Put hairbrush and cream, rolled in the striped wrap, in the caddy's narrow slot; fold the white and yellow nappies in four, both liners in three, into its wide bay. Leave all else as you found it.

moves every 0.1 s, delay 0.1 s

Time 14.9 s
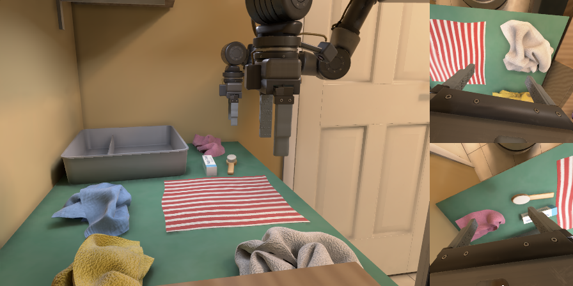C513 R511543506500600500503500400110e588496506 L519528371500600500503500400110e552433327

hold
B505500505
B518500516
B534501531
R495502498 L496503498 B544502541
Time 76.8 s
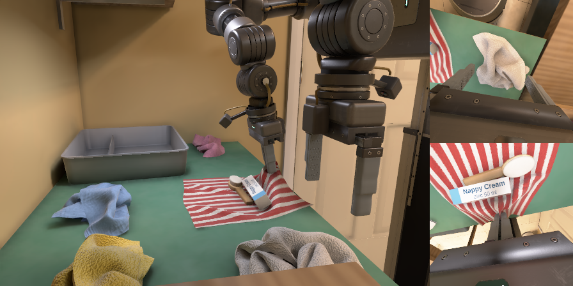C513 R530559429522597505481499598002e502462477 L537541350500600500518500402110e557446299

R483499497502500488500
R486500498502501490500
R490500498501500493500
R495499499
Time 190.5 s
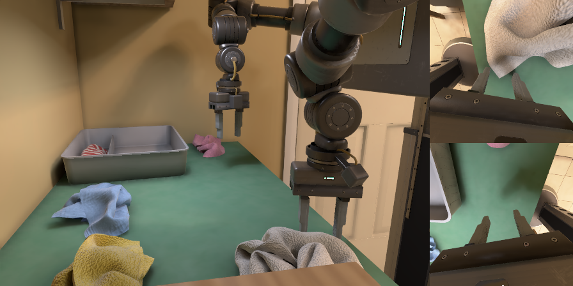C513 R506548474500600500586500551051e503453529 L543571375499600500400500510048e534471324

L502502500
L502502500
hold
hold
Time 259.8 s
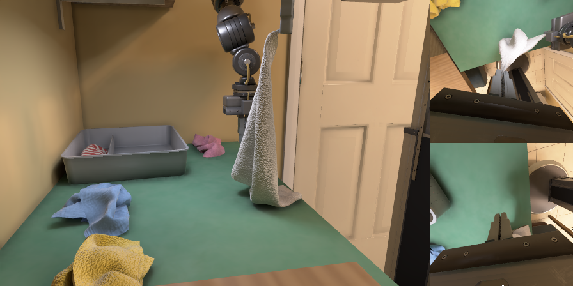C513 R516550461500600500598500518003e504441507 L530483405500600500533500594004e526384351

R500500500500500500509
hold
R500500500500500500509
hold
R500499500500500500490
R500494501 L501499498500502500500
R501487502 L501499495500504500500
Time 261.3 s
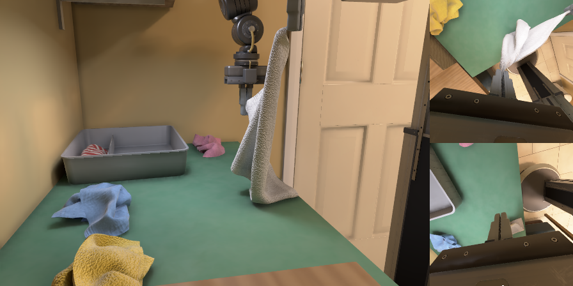C513 R517527465500600500598500519002e500425513 L532482395500600500559500581004e529383342

R502468501 L504499485500513500500
R504470497 L505499483500514500500
R505470491 L505500481500515500500
R505471488e497474486 L505500480500516500500
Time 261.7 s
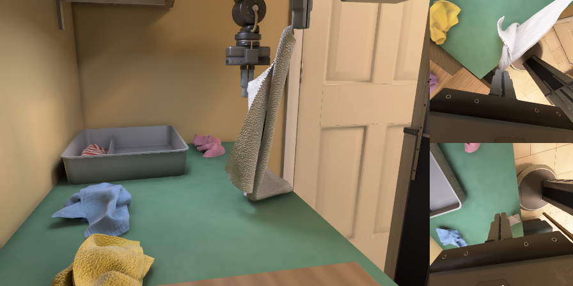C513 R518517464500600500598500519002e499418514 L533482390500600500571500571003e531382338

R505471486 L505500479500516500500
R505471486 L506500479500516500500
R505471486 L506500480500516500500
R505471487 L506499480500516500500
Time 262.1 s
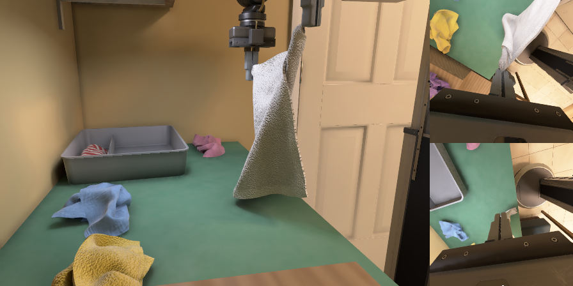C513 R520504459500600500598500519002e498406507 L535482381500600500585500552003e536383328

R506471486 L505499480500517500500
R506472486 L505500479500516500500
R505471486 L506500479499516500500
R505472486 L506500480499516500500
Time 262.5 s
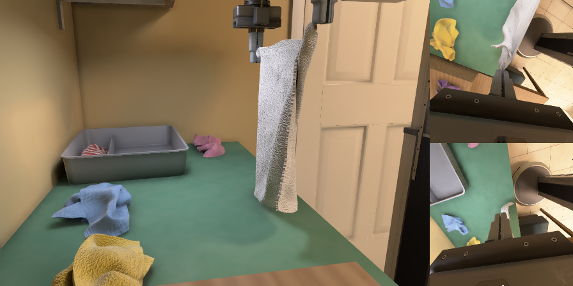C513 R522493453500600500598500519002e499397502 L538482373500600500595500533003e541384319

R504476489 L504500484500514500500
R503483492 L503500488500510500500e510500488
R502491496 L502499493500505500500e506498495
Le503497498
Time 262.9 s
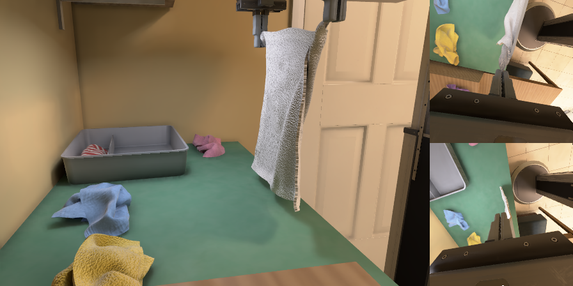C513 R524486450500600500598500519002e500392499 L539482368500600500598500519003e544384315

R500499501
hold
hold
hold
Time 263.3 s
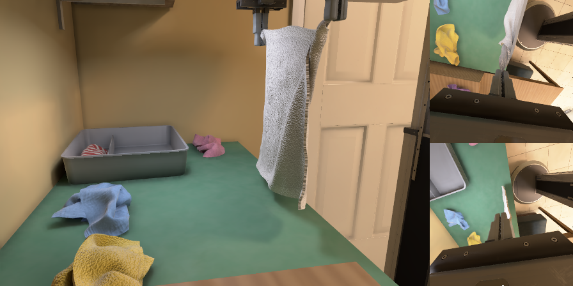C513 R524485450500600500598500519002e500391499 L539482368500600500598500519003e545384314

hold
hold
hold
hold
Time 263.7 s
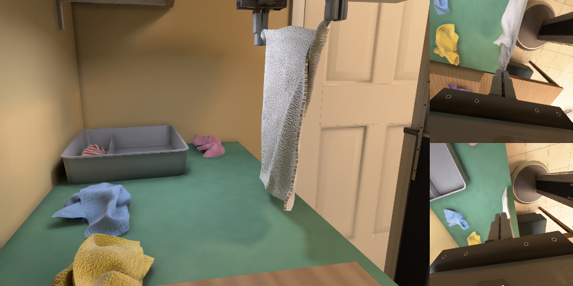C513 R524485449500600500598500519002e500391499 L539482368500600500598500519003e545384315

hold
hold
hold
hold
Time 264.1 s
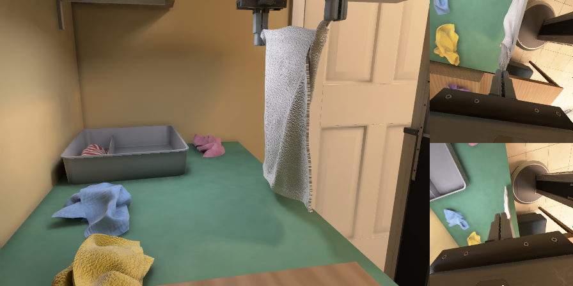C513 R524485450500600500598500519002e500391499 L539482368500600500598500519003e545384315

hold
hold
hold
hold
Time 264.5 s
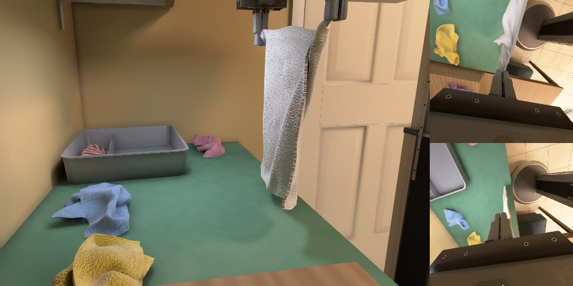C513 R524485450500600500598500519002e500391499 L539482368500600500598500519003e545384315

hold
hold
hold
hold
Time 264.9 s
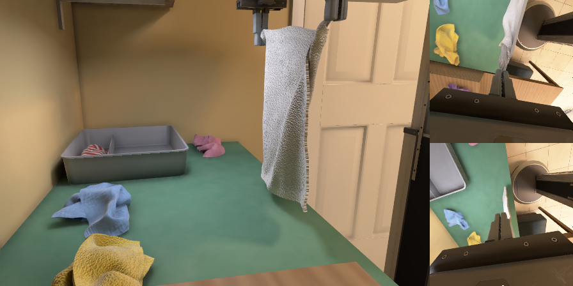C513 R524485450500600500598500519002e500391499 L539482368500600500598500519003e545384315

hold
hold
hold
hold
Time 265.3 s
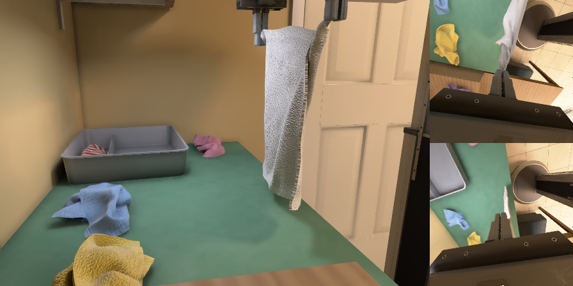C513 R524485450500600500598500519002e500391499 L539482368500600500598500519003e545384315

hold
hold
hold
hold
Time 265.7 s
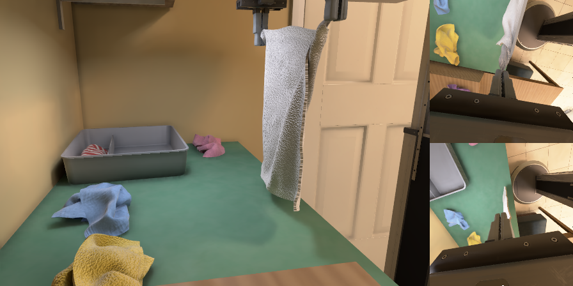C513 R524485450500600500598500519002e500391499 L539482368500600500598500519003e545384315

hold
hold
hold
hold
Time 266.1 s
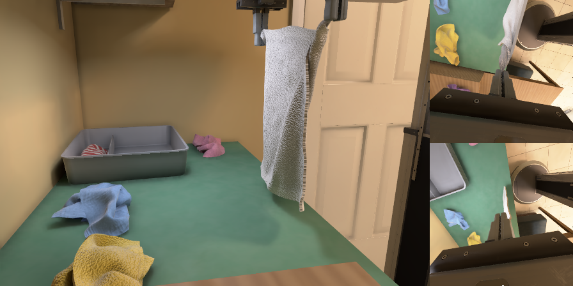C513 R524485450500600500598500519002e500391499 L539482368500600500598500519003e545384315

hold
hold
hold
hold
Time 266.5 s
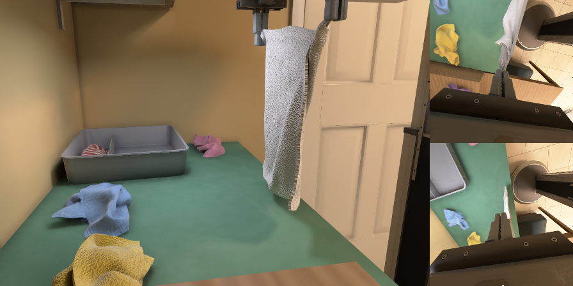C513 R524485450500600500598500519002e500391499 L539482368500600500598500519003e545384315

hold
hold
hold
hold
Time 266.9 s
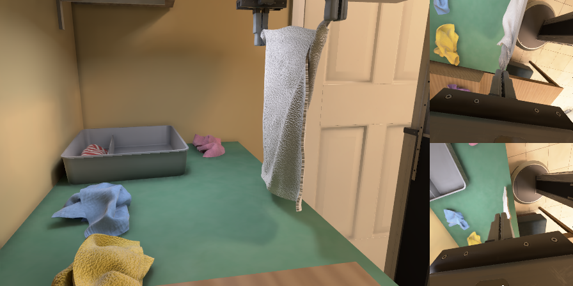C513 R524485450500600500598500519002e500391499 L539482368500600500598500519003e545384315

hold
hold
R501500500 L501501500500497500500
R501500501 L501502501500493500500
R502501501 L502503501500487500500
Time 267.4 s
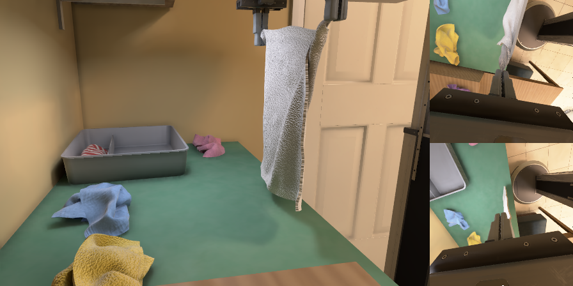C513 R524485450500600500598500519002e500391499 L539482368500600500598500520003e545384315

R503501501 L503503501500483500500
R503501501 L503503501500480500500
R503501501 L503503501500479500500
R503501502 L503504501500479500500
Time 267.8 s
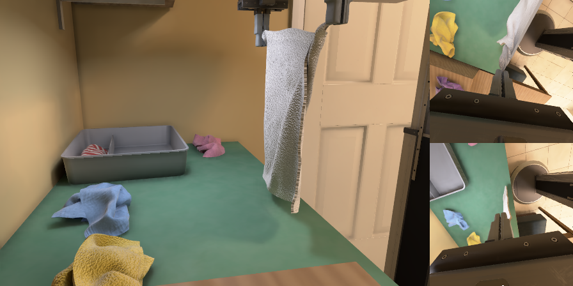C513 R525486450500600500598500519002e500391499 L540483368500600500592500539003e545385315

R504501502 L503504502500479500500e497500504
R503501501 L503504502499480500500
R503501501 L503503501499480500500
R503501501 L503503501500480500500
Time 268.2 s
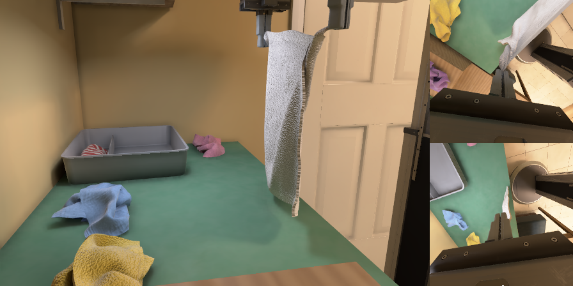C513 R526486450500600500598500519002e500392499 L541485369500600500575500566003e543386316

R503501501 L503504501500479500500
R503501501 L503504501500479500500
R503501501 L504504501500480500500
R503501502 L503503501500480500500
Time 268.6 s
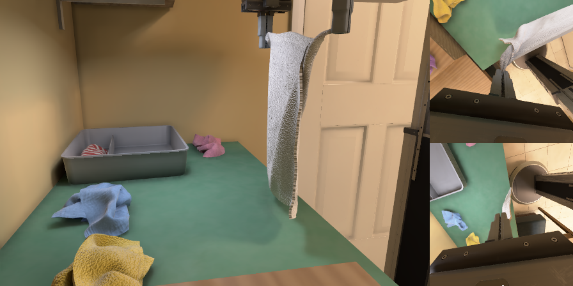C513 R527487451500600500598500519002e500392498 L542486369500600500555500584003e542387317

R503501502 L503503501500480500500e498500504
R504501502 L503503501500480500500
R504501501 L503504501500480500500
R504501501 L503504501499479500500
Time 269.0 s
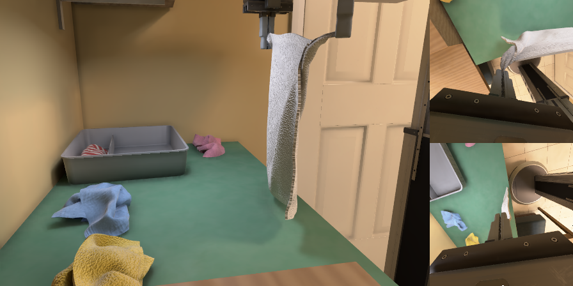C513 R528487451500600500598500519002e500393498 L543488370500600500534500594003e542387317

R503501501 L503504501499479500500
R503501502e501497498 L503504501499479500500
R503501502 L503504501500480500500
R503501502 L504504501500480500500
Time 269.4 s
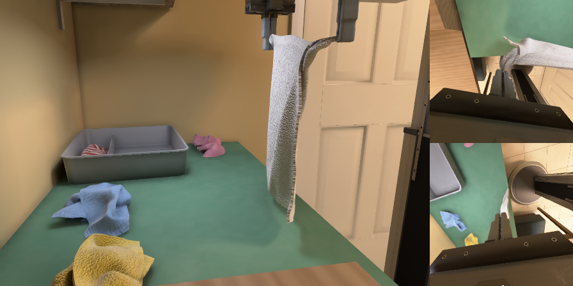C513 R530488452500600500598500519002e500392497 L544489370500600500504500600003e540389319

R503501502 L504504500500479500500
R503501502 L503504500499479500500e496500505
R502501502 L503504500499480500500e496499505
R502501502 L503503501499480500500e496499505
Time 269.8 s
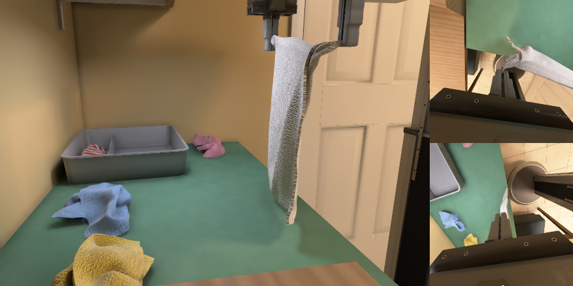C513 R531488452500600500598500519002e500393497 L545491371500600500480500598003e540390319

R503501503 L503503501500479500500
R504501502 L503504501500479500500
R503501502 L503504501500480500500
R503501501 L503504501500480500500
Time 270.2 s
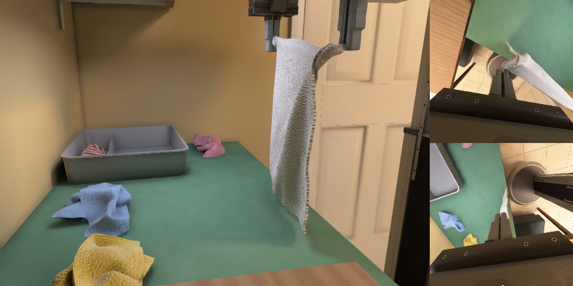C513 R532489453500600500598500519002e500393496 L546492371500600500454500589003e539390320

R502501502 L503503501499480500500
R502501502 L503503501499483500500
L502502500499487500500
R501500501
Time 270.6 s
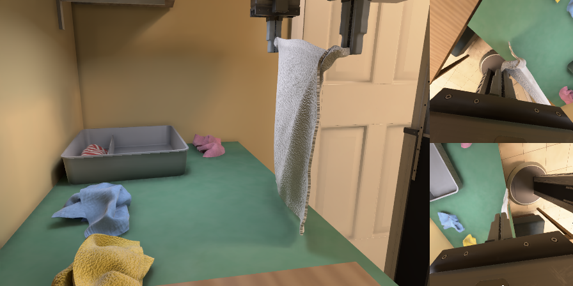C513 R533489453500600500598500519002e499394496 L547493372500600500433500575003e537391322

L501501499
hold
hold
hold
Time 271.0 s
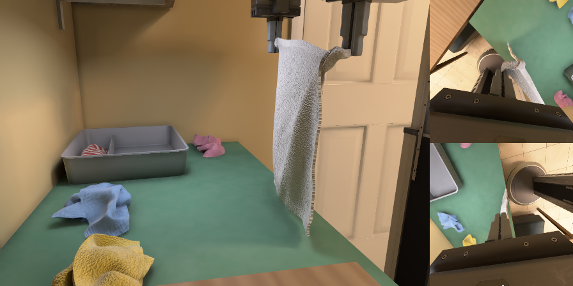C513 R533489453500600500598500519002e500394496 L548494372500600500429500570003e537392322

hold
hold
hold
hold
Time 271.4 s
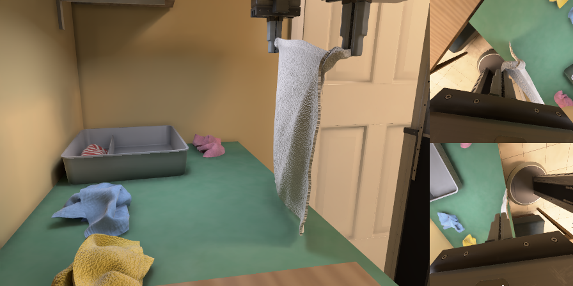C513 R533489453500600500598500519002e499394496 L548494372500600500429500570003e537392322

hold
hold
hold
hold
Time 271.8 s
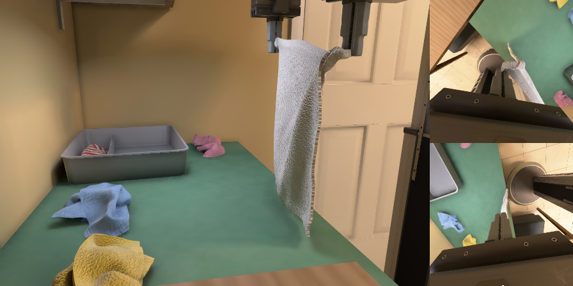C513 R533489453500600500598500519002e499394496 L548494372500600500429500570003e537392322

hold
hold
hold
hold
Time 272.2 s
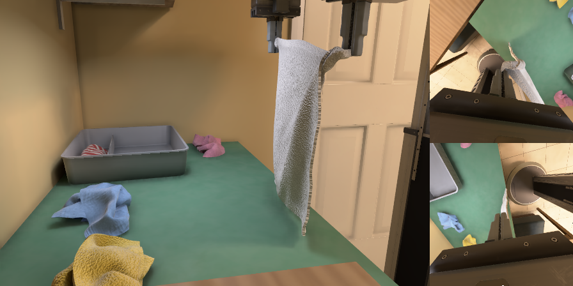C513 R533489453500600500598500519002e499394496 L548494372500600500429500570003e537392322

L500500499500507499500e501498499
L500500499500516499500
L500500499500528500500
L501500499500536500500
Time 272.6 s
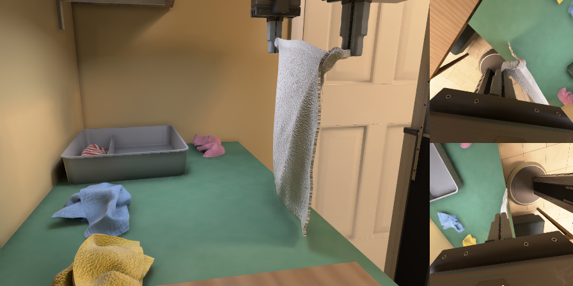C513 R533489453500600500598500519002e499394496 L548494372500600500436500577003e537391322

L501500499500541500500
L500499499500543500500e501501499
L500499500500543500500
L500499500500542500500
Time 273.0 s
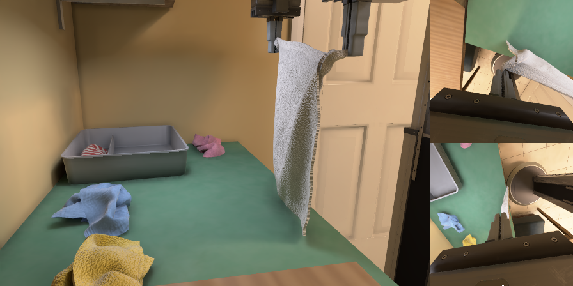C513 R533489453500600500598500519002e499394496 L548494371500600500488500599003e538393321

L500500501500542500500
L500500500500542500500e500504499
L500500500500542500500
L500500500500542500500
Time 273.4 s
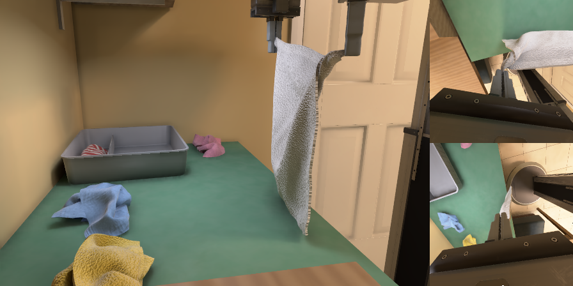C513 R533489453500600500598500519002e499394496 L548494372501600500542500591003e538394320

L501500500500542500500e500502499
L500500500501542500500
L500500501501542500500
L500500501500542500500
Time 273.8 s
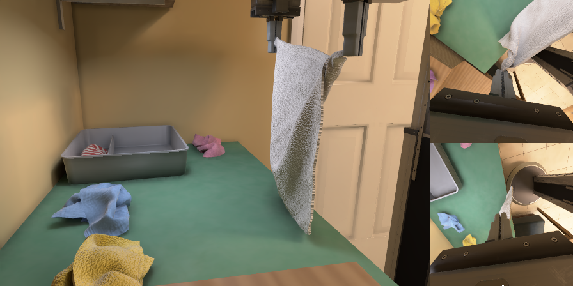C513 R533489453500600500598500519002e499394496 L548494372500600500580500560003e538395320

L501500500500542500500e499500502
L500500500500541500500
L500499500500541500500
L500500500500541500500
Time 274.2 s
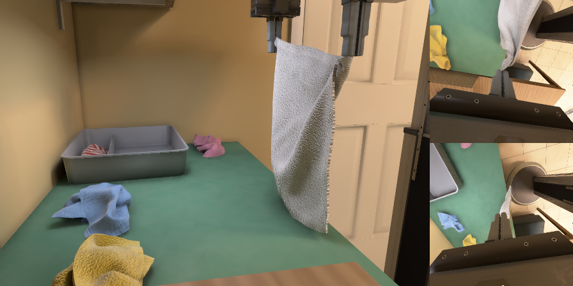C513 R533489453500600500598500519002e499394496 L548494372500600500600500509003e538396319

L501500500500535500500
L500500500500526500500
L500499500500515500500
hold
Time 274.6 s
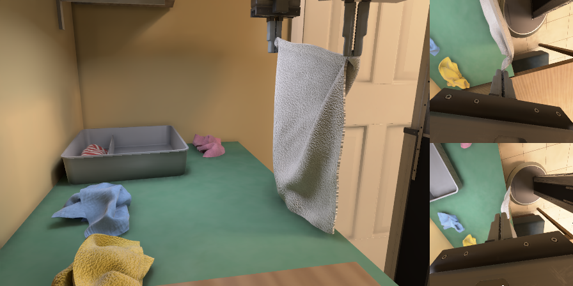C513 R533489453500600500598500519002e499394496 L548494372500600500592500461003e538398319

hold
hold
hold
hold
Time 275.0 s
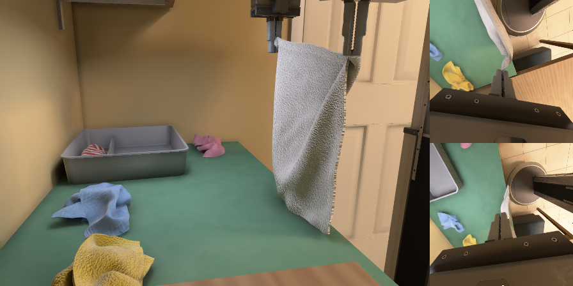C513 R533489453500600500598500519002e499394496 L548494372500600500591500458003e538398319

hold
hold
hold
hold
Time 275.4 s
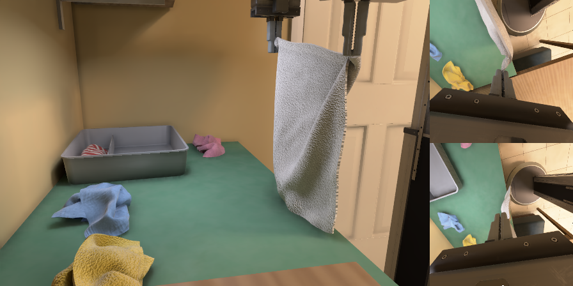C513 R533489453500600500598500519002e499394496 L548494372500600500591500458003e538398319

hold
hold
hold
hold
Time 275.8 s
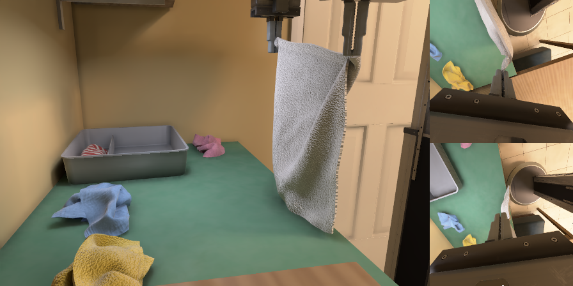C513 R533489453500600500598500519002e499394496 L548494372500600500591500458003e538398319

hold
hold
hold
hold
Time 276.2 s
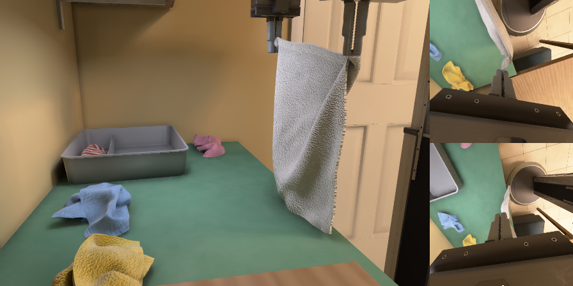C513 R533489453500600500598500519002e499394496 L548494372500600500591500458003e538398319

hold
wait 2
R496503499500499501500 L496502498500500501500
R491507498500497502500 L491504496500499501500
R484512496499495503500 L484506494500497502500
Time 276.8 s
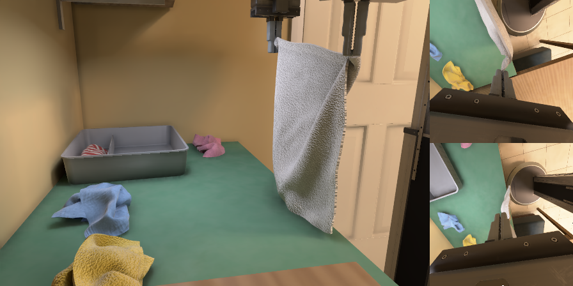C513 R532490453500600500598500520002e499395496 L547494371499600500591500459003e539398318

R479515494499493504500 L479507493500496503500
R476517494499493505500 L476509492499496505500
R476517494500492505500 L476509492499496505500e503504495
R477517494500492504500 L477510492499496505500e502505497
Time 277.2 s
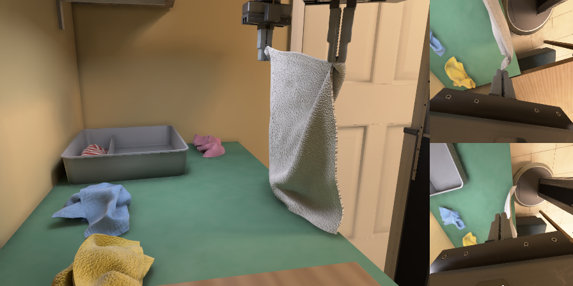C513 R525495451496600499596505527002e499399497 L540497369496600499593503463003e540400316

R478517494500492504500 L478511492500496504500
R478519494500493504500 L479514493500497504500
R479520494500493505500 L480516494500497504500
R480520494500493504500 L481517495500496504500
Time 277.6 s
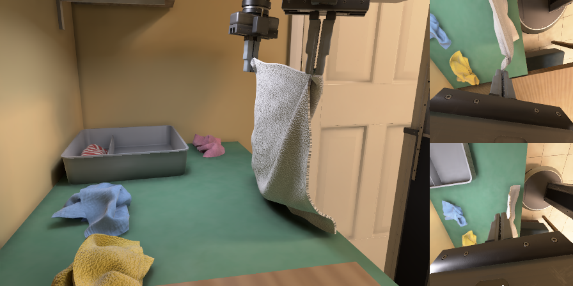C513 R516502449491600499593509537002e498404497 L531501366491600498594508468003e541403314

R480520495500493504500 L481518495500496504500
R479521495499493504500 L481518495500496504500
R480521495500493504500 L482518495500497504500
R480521495500493504500 L482518495500497504500
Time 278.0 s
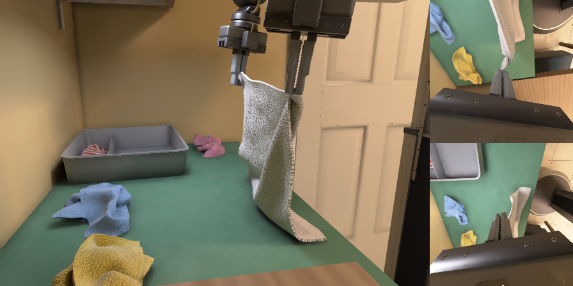C513 R508510446486599498588514545002e498411496 L524508364487599497595512472003e542409313

R481520495500493504500 L481519495500497504500
R480520495500494504500e501512497 L481520495500497504500
R481521496500495503500e501510496 L481520496500497504500
R480521496501495503500e502513494 L482520496
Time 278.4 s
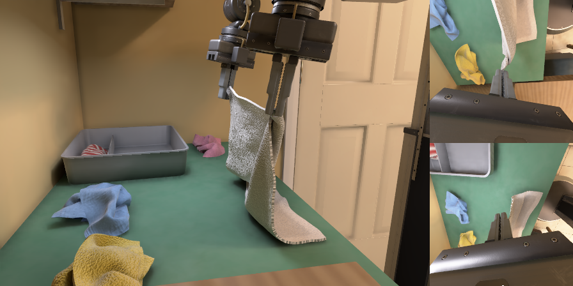C513 R501518444481598497583518553002e499416495 L517516362482598497596517476003e542415314

R480521496501495503500e502515496 L481520497500498503500
R481521496500495503500e502514497 L482520496500497503500
R480521496500495503500 L482520496500497503500
R481521496500495503500 L481520496500497503500
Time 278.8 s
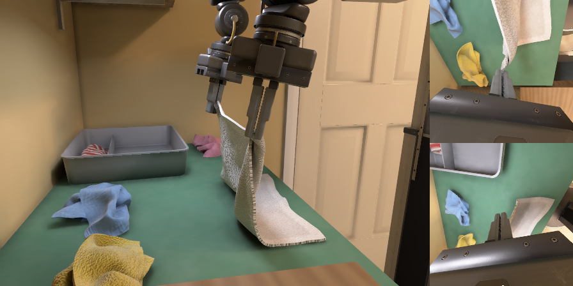C513 R493527443478597496579520558002e499422493 L509524360479598496596520479003e541421315

R481520496501495503500 L482520496500498503500
R484516496500496502500 L484516497501498503500
R488512497500497502500 L489512498
R494507499 L494506499500499502500
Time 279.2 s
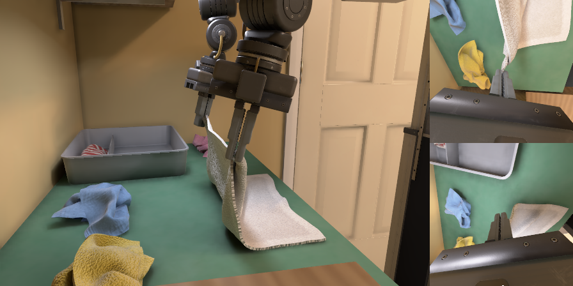C513 R486534441475597496574522563002e501427491 L503532359476597495596523482003e541427317

hold
hold
hold
hold
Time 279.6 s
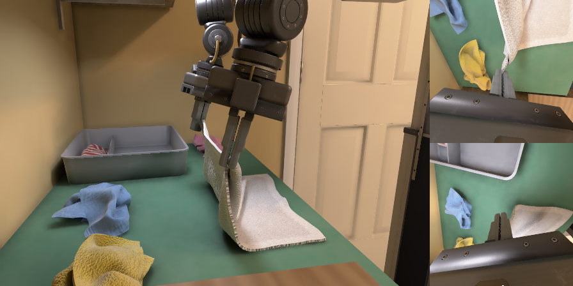C513 R484536441474596495573523564002e501428491 L501533358474597495595524483003e541428318

hold
hold
hold
hold
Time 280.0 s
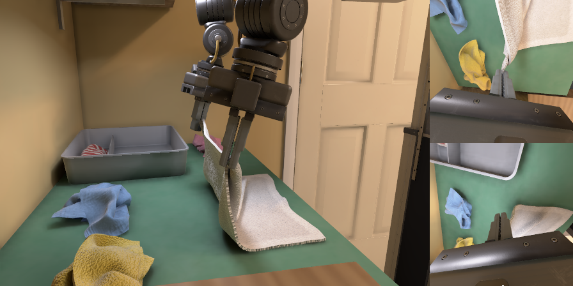C513 R484536441474596495573523564002e501428491 L501533358474597495595524483003e541428318

hold
hold
hold
hold
R505499503500501500500 L504500502
